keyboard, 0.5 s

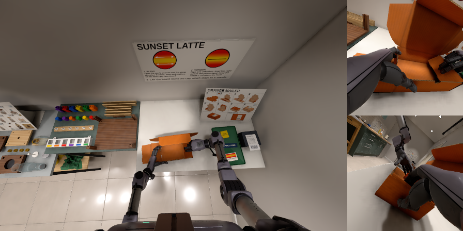R 116 929 88, -47 88 -5, -87 -47 -14, 35, tips 15 22 124, 23 72 125, 5 72 125, -12 44 61, -27 38 57. L -67 925 24, 79 59 19, 28 -6 -96, 96, tips 22 -13 127, 29 -133 104, 5 -137 104, -19 -133 102, -45 -125 81. Base. Camera 976, 0 93 36, 100 0 0

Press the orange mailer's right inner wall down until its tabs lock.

R> a4 f4 j1 x15 L> x4
